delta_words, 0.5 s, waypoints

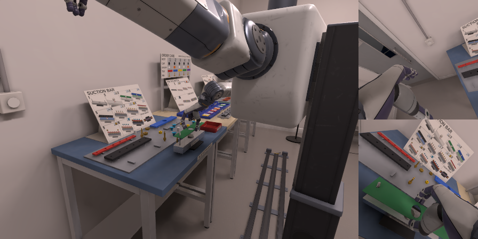R 61 315 932, -1 100 -1, -88 0 48, 44, tips 15 18 124, 24 76 125, 7 77 125, -10 43 56, -22 42 51. L -185 -120 509, 0 100 0, 98 0 -20, 96, tips 15 12 123, 21 -106 124, 4 -106 125, -13 -107 122, -28 -104 102. Base. Camera 1257, 0 28 96, 100 -1 0

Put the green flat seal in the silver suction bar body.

R down 14 tipaway 1 ccw 1 close 14t503533490i498483496m499484495r500500500l500500500 L right 0 tipaway 0 B500499500
